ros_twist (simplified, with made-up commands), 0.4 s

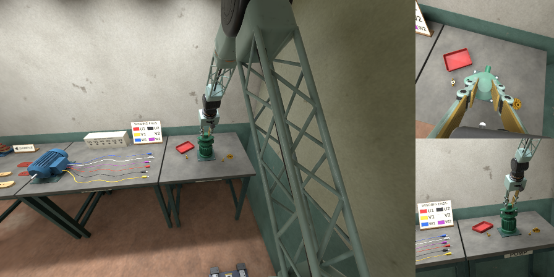R 932 119 218, 41 5 -91, 13 -99 0, 37. Camera 68 201 803, 81 -9 -58, -11 -99 0

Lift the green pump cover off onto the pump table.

twist: {linear: {x: -0.172, y: 0.001, z: 0.016}, angular: {x: 0.01, y: -0.05, z: 0.02}}
gripper: {position: 0.029}
